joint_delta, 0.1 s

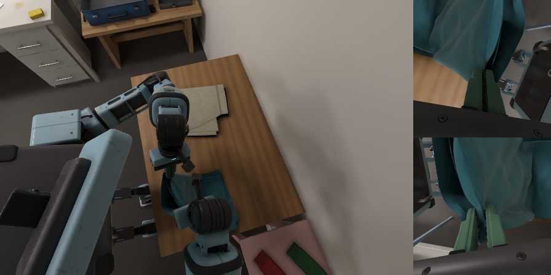R joints 126 25 -73 100 125 -104 -14, 383 -63 1116, -35 13 -93, 93 18 -32, 12. L joints 111 29 -53 116 116 -100 18, 353 57 1120, -22 -38 -90, -93 -19 31, 3. Torso joints 412. Base. Camera 446 -76 1763, 8 34 -94, 98 -21 0

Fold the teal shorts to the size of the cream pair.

R471510490518476516497495 L463509488512472514477503 B500500500
